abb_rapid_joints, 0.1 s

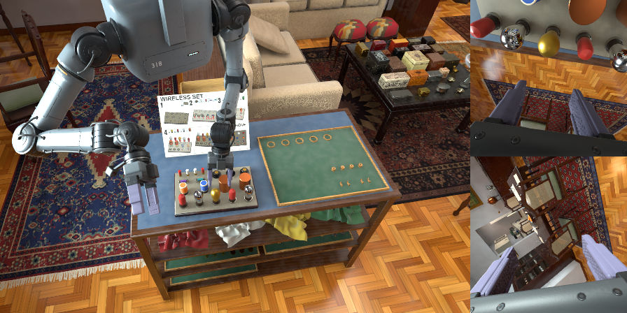R joints 12 52 -25 135 -8 -79 -5, 525 -291 1295, 85 -22 -47, -37 38 -85, 94. L joints -11 9 -36 114 -4 -77 17, 350 10 1013, 31 -24 -92, 42 90 -9, 64. Torso joints 666. Base. Camera 1038 -324 2030, -57 33 -75, 50 86 0
T_ROB_R: MoveAbsJ [12.0,52.1,-24.7,134.7,-7.9,-79.0,-4.7], vmax, fine, tool0;
T_ROB_R: g_MoveTo 94.0;
T_ROB_L: MoveAbsJ [-10.8,9.3,-36.4,114.3,-3.7,-77.1,17.4], vmax, fine, tool0;
T_ROB_L: g_MoveTo 64.0;
Set_torso [665.7];
Set_base [0.0,0.0,0.0];

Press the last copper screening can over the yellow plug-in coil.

Stop;
